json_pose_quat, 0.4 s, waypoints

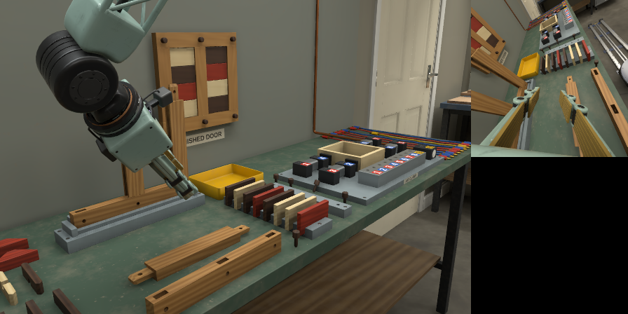R 729 368 150, 31 -66 -69, -86 12 -50, 56. Base. Camera 87 803 412, 70 -65 -28, -69 -73 -3
{"arm": {"position": [0.729, 0.368, 0.150], "rotation": [0.072, 0.539, -0.744, 0.389], "gripper": 0.056}, "base": [0.000, 0.000, 0.000]}

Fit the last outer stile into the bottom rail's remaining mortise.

{"arm": {"position": [0.695, 0.370, 0.088], "rotation": [0.254, 0.641, -0.665, 0.286]}}
